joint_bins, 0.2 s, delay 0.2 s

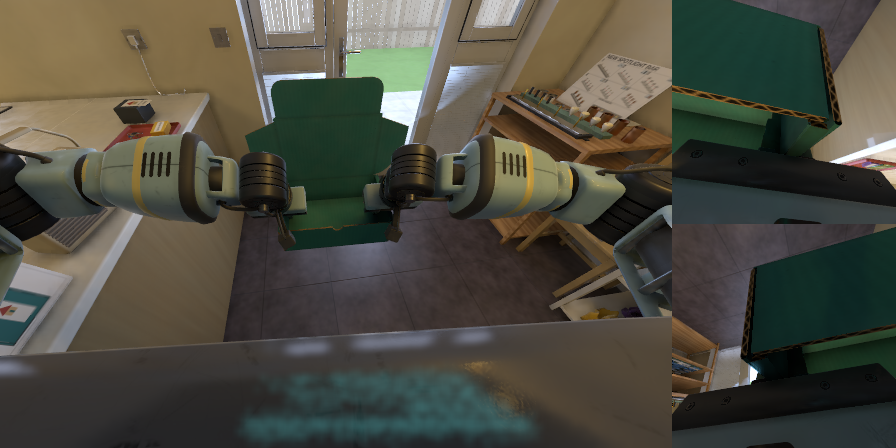R joints 91 38 -88 116 -124 83 -104, 483 -134 128, 49 3 -87, -6 100 1, 9. L joints 101 29 -99 114 -122 82 -88, 480 96 130, 51 3 -86, -5 100 0, 9. Torso joints 513. Base. Head -3 49. Camera 97 -4 525, 66 -4 -75, -6 -100 0

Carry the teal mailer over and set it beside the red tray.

128 128 128 127 128 128 128 18 128 128 128 127 128 128 128 19 128 178 129 132 128 128
